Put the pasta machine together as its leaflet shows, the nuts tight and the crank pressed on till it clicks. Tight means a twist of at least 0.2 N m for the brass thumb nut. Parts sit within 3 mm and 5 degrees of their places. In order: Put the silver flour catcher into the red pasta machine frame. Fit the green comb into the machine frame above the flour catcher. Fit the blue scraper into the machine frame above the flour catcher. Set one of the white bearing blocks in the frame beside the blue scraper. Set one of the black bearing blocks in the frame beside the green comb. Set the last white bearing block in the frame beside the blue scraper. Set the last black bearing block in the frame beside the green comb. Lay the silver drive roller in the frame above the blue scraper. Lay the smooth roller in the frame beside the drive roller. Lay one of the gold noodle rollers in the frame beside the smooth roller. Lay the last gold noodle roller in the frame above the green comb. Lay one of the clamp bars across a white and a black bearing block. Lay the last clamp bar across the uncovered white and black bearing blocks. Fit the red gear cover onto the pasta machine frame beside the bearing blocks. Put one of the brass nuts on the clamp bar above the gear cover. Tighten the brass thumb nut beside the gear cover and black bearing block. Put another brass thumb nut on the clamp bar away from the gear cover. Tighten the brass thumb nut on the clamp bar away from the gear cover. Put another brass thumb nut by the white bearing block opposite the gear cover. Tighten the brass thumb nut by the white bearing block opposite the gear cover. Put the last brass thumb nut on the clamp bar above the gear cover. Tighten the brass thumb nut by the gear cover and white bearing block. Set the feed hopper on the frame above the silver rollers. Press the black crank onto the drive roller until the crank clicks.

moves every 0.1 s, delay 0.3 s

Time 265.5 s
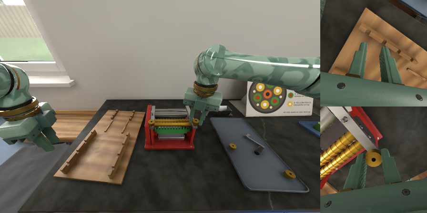C534 R537574328500600499581499442025e599520293 L415576305500600500473500596021e368532252 E499534

R500500500500554500500
R500500500500554500500
R500500501500554500500
R500500501500553500500e492478491
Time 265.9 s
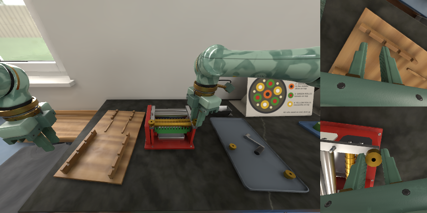C534 R537574328500600499517499401025e598512290 L415576305500600500473500596021e368532252 E499534

R500500501500554500500
R500500501500554500500e495490496
R500500501500554500500e500499499
R500500501500553501500e501501500
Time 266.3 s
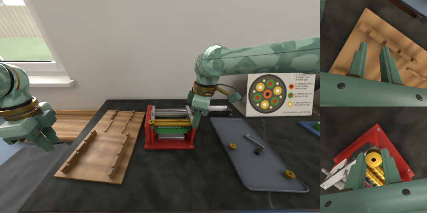C534 R537574328500600499434499425025e594504287 L415576305500600500473500596021e368532252 E499534

R500500501500553501500e501502501
R500500501500554500500e501502501
R500500501500554500500e500500500
R500500501500553501500e502500499
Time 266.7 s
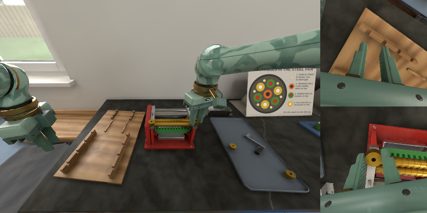C534 R537574328500600499401500484025e594503287 L415576305500600500473500596021e368532252 E499534

R500500501501547500500e503502500
R500500501501538500500
R500499501500523500500
hold
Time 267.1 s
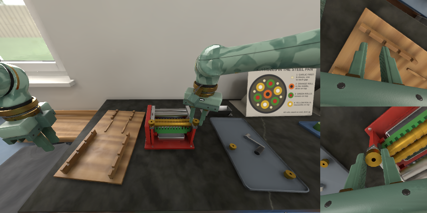C534 R537574328500600499418501558025e594503287 L415576305500600500473500596021e368532252 E499534

hold
hold
R500500500500500500500
hold
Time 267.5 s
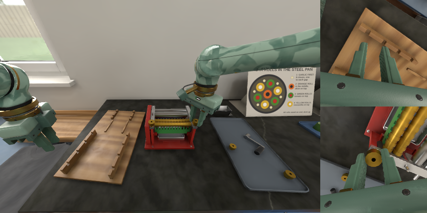C534 R537574328500600499437501578025e593502287 L415576305500600500473500596021e368532252 E499534

hold
hold
R500500500500500500500
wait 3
R500500500501483500515
R500500501501467500509
R500500500500455500500
R500499500500448500500
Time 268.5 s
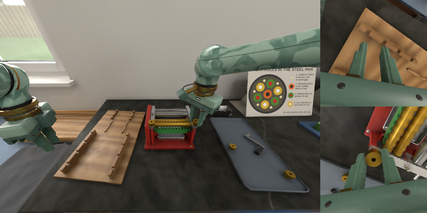C534 R537574328500600499436501577025e594503287 L415576305500600500473500596021e368532252 E499534

R500500499500445500500
R501500499500445500500
R501500500500444500500
R500500500500444499500
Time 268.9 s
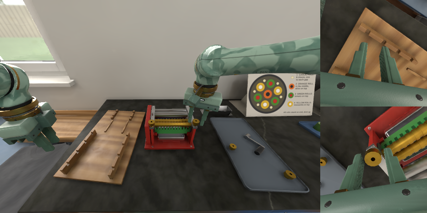C534 R536574328500600500402500520034e597511290 L415576305500600500473500596021e368532252 E499534

R500500499500445499500
R500500499500445500500
R500500499500445500500
R500500500501444500500
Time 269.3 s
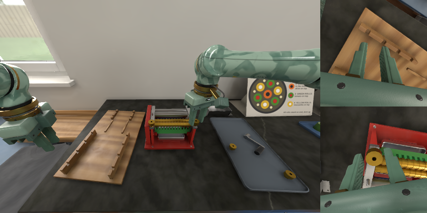C534 R537574328500600499424500434034e599519293 L415576305500600500473500596021e368532252 E499534

R500500500501445500500
R500500499500445499500
R500500499500445499500
R500500499500444500500
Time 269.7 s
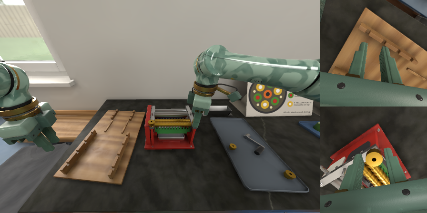C534 R537574329500600500485500401034e600527295 L415576305500600500473500596021e368532252 E499534

R500500499500445500500
R500500499500444500500e496521505
R500500499501445500500
R500500500501445500500e497514503
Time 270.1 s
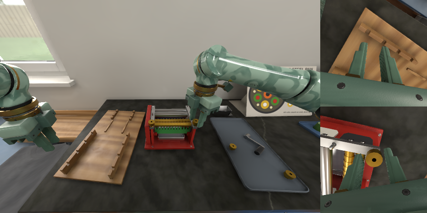C534 R537574328500600499562499421034e600534297 L415576305500600500473500596021e368532252 E499534

R500499500500445500500e499505501
R500499500500445500500e500501500
R500500499500445500500e499497500
R500500499501445500500e500500500
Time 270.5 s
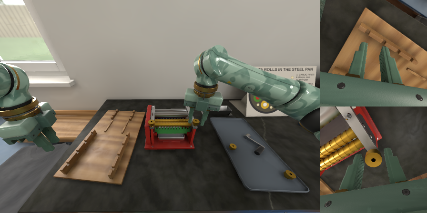C534 R537574328500600500599500490034e598540298 L415576305500600500473500596021e368532252 E499534

R500499500501444500500e500501500
R500500500500446500500e500500500
R500500499500451500500e500500500
R500500499500463500479e500499500
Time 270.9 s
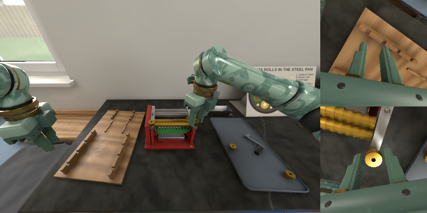C534 R537574328500600500576500565034e598540298 L415576305500600500473500596021e368532252 E499534

R500499499500493500500
R500499500500523500500
R501499500500544500500
R501499500500554500500
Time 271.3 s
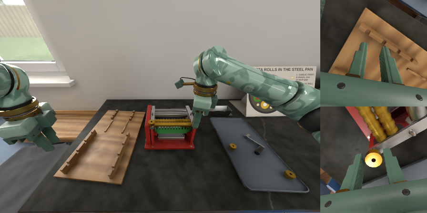C534 R536574328500600499525501597024e598539298 L415576305500600500473500596021e368532252 E499534

R500499500500557500500
R500499500500557500500
R500499500500556500500
R500499500500556500500
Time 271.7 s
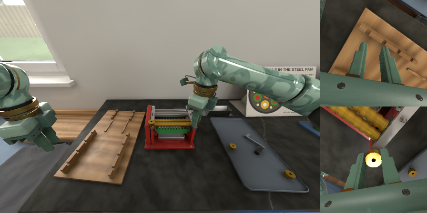C534 R537574329500600499578501562024e600532296 L415576305500600500473500596021e368532252 E499534

R500499500500556500500
R500499500499557500500
R500499500499557501500
R500499500500556500500
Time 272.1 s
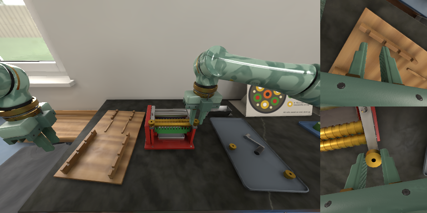C534 R537574328500600500597500475024e600524294 L415576305500600500473500596021e368532252 E499534

R500499500500557500500
R500499500500557500500e495477492
R500499500500557500500
R500499500500557500500
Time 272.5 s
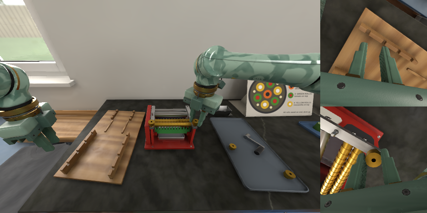C534 R537574328500600499556499417024e599516292 L415576305500600500473500596021e368532252 E499534

R500499501500556500500
R500499501500556501500
R500499501500557501500e494487495
R500499501500557500500e497493497
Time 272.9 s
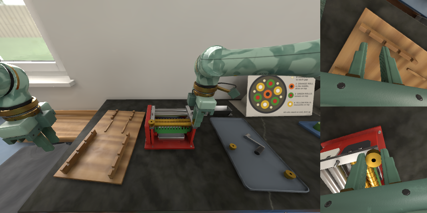C534 R537574328500600499476499403024e596507289 L415576305500600500473500596021e368532252 E499534

R500499501500556500500e499499500
R500499501500556500500e500500500
R500499501500557501500e501501500
R500499501500557501500e500500500
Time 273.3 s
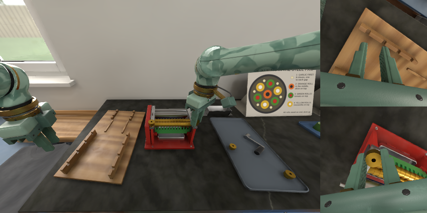C534 R537574328500600499412500452024e594503287 L415576305500600500473500596021e368532252 E499534

R500499501500557501500e500500500
R500499501500556501500e500500500
R500499501500550501500e501501500
R500499501500540501500e499499500
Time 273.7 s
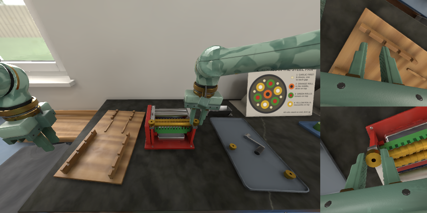C534 R537574328500600499405501532024e594503287 L415576305500600500473500596021e368532252 E499534

R500499501500524500500
R500499501501509500500
hold
hold
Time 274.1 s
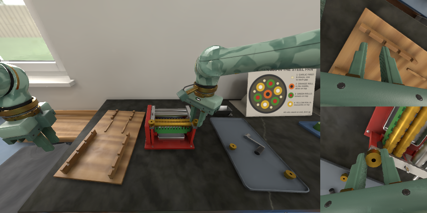C534 R537574328500600499447501585024e593502287 L415576305500600500473500596021e368532252 E499534

R500500500500500500500
hold
hold
hold
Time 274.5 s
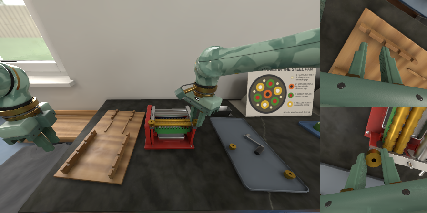C534 R537574328500600499449501586024e593502287 L415576305500600500473500596021e368532252 E499534

R500500500500500500500
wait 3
R500500500500497500515
R500499500501483500511
R500499501501467500500
R500499500500454500500
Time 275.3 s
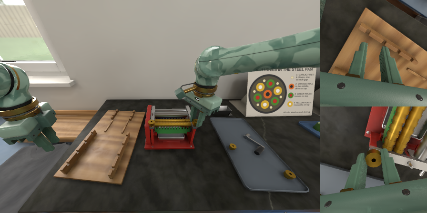C534 R537574328500600499445501584039e593502287 L415576305500600500473500596021e368532252 E499534

R501500500500447500500
R500500499500444500500
R500500499500443499500
R500500499500443499500
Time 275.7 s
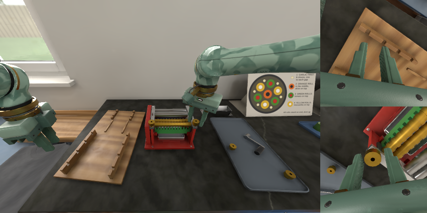C534 R537574328500600500405500531035e597509289 L415576305500600500473500596021e368532252 E499534

R500500500500443500500
R501500500500443500500
R500500499500443500500
R500500499500444499500
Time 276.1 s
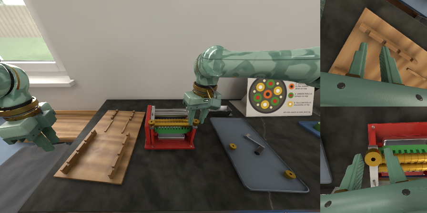C534 R537574329500600499413499450035e599517292 L415576305500600500473500596021e368532252 E499534

R500500499500444499500
R500500500500444500500
R500500500500443500500
R500500499501443500500
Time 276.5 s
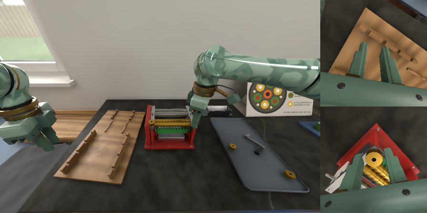C534 R537574328500600499468499405035e600525294 L415576305500600500473500596021e368532252 E499534

R500500499501443500500
R500499499500443500500e497522505
R500500499500444500500
R500500499500444500500
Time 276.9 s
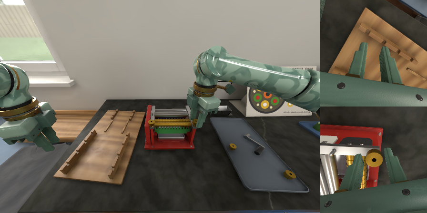C534 R537574328500600500548500412035e600533296 L415576305500600500473500596021e368532252 E499534

R500500500501443500500e498511502
R500500500501443500500e498501501
R500500499501444499500e500500500
R500499499500444499500e500501500
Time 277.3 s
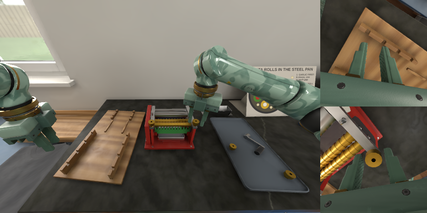C534 R537574328499600499597500477035e599541298 L415576305500600500473500596021e368532252 E499534

R500500499500443500500e500501500
R500499500500443500500e500500500
R500499499500445500500e500500500
R500499499500451500500e500498500
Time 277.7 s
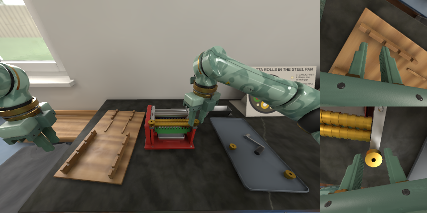C535 R537574328500600499577500564035e598541298 L415576305500600500473500596021e368532252 E499534

R500500500500462500479
R500500500500492500500e502497499
R500500500500522500500
R501499500500544500500
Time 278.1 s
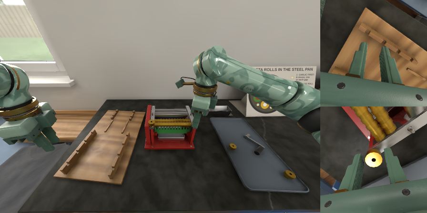C534 R537574328500600499528501596033e598541298 L415576305500600500473500596021e368532252 E499534

R501499500500553500500
R500499500500557500500
R500499500500557500500
R500499500500557500500
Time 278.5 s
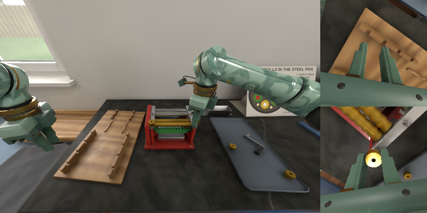C534 R537574328500600499571501571024e600535297 L415576305500600500473500596021e368532252 E499534

R500499500500557500500
R500499500500557500500
R500499500500557500500
R500499500500557500500
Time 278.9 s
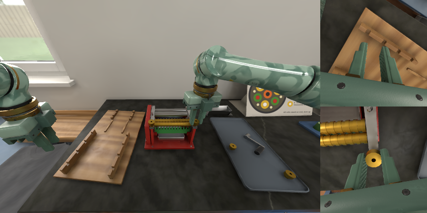C534 R537574328500600499600500495024e600526295 L415576305500600500473500596021e368532252 E499534

R500499500500557500500
R500499500500556500500
R500499500500557501500
R500499500500557501500
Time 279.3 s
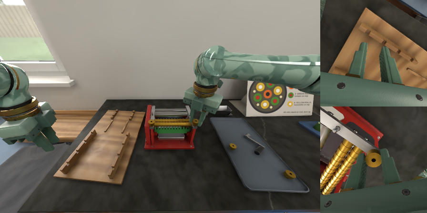C534 R537574328500600499556499417024e599518292 L415576305500600500473500596021e368532252 E499534

R500499500500557501500
R500499501500557500500e491477492
R499499501500557500500
R500499501500556500500e492484494
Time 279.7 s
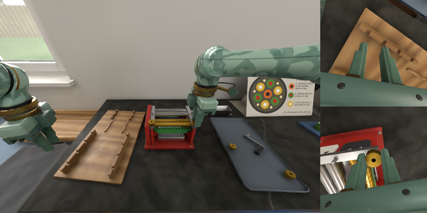C534 R537574328500600499486499401024e597510290 L415576305500600500473500596021e368532252 E499534

R500499501500557501500e497493497
R500499501500557501500e499497499
R500499501500557501500e500500500
R500499501500557501500e500500500
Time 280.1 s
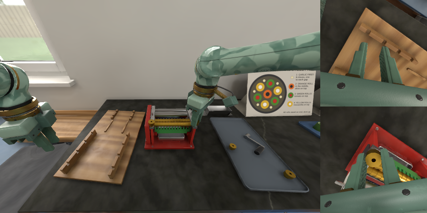C534 R537574328500600499412500452024e594504287 L415576305500600500473500596021e368532252 E499534

R500499501500557501500e500500500
R500499501500556501500e501502501
R500499501500556501500e502503501
R500499501500550501500
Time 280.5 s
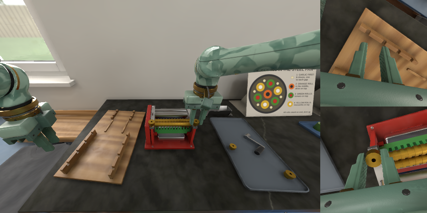C534 R537575328501600499405501532024e594503287 L415576305500600500473500596021e368532252 E499534

R500499501501541501500e497493497
R500499501501524500500
R500499501501509500500
hold
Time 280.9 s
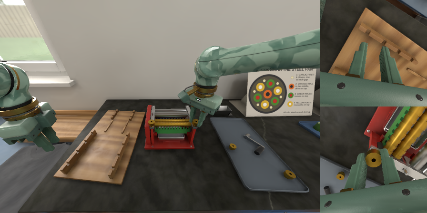C534 R537575328500600499445501583024e593502287 L415576305500600500473500596021e368532252 E499534

hold
R500500500500500500500
hold
hold
hold
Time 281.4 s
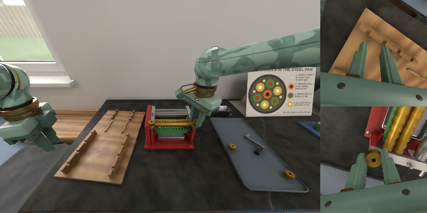C534 R537575328500600499448501586024e593501287 L415576305500600500473500596021e368532252 E499534

R500500500500500500500
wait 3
R500500500500497500515
R500499500501483500511
R500499501501467500500
R501499500500454500500
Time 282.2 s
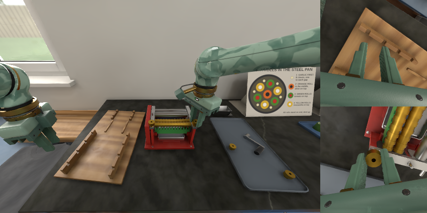C534 R537575328500600499448501585035e593501287 L415576305500600500473500596021e368532252 E499534

R501500500500447500500
R500500499500444500500
R500500499500443499500
R500500499500444499500
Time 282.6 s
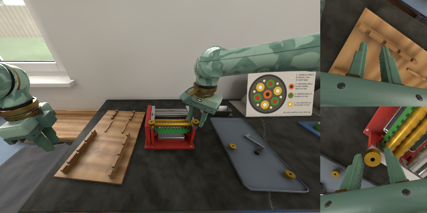C534 R537575329500600500408500540035e596508289 L415576305500600500473500596021e368532252 E499534

R500500500500444500500
R500500500500444500500
R500500499500443500500
R500500499500444499500
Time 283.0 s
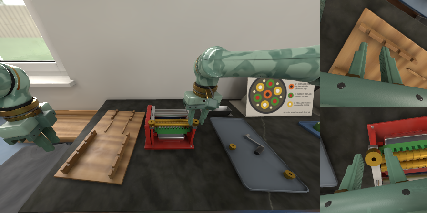C534 R537575328500600499405500470035e599517292 L415576305500600500473500596021e368532252 E499534

R500500499501443499500
R500500499501443500500
R500500499500444500500
R500500500500444500500
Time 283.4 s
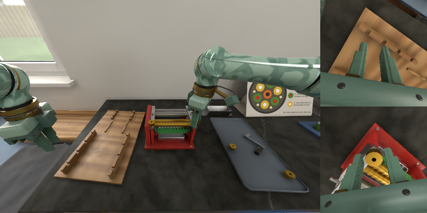C534 R537575329500600499458499409035e600525294 L415576305500600500473500596021e368532252 E499534

R500500500500444499500
R500500499500443499500
R500500499500443500500e496521505
R500500499500443500500
